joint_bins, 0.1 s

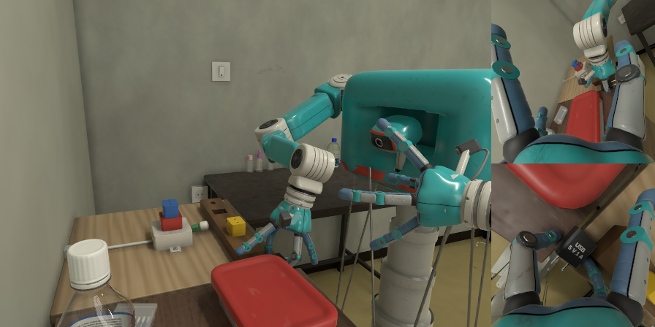R joints 70 7 -67 76 -135 89 -9, 489 44 15, 34 -2 -94, -6 -100 0, 49, tips 0 -31 123, 92 0 112, 0 31 123, -96 0 108. L joints 15 47 0 112 -60 59 -147, 438 223 224, 27 -96 -7, -96 -27 -4, 126, tips 0 73 123, 94 0 111, 0 -73 123, -94 0 111. Torso joints 427. Base. Camera 838 573 383, -45 -86 -25, -89 46 1

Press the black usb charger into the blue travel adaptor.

128 128 128 128 128 128 128 92 128 132 128 128 128 128 128 124 128 128 128 128 128 128 128 128 128 128 128 255 128 128 128 128 128 128 128 128 128 128 128 128 128 128 128 128
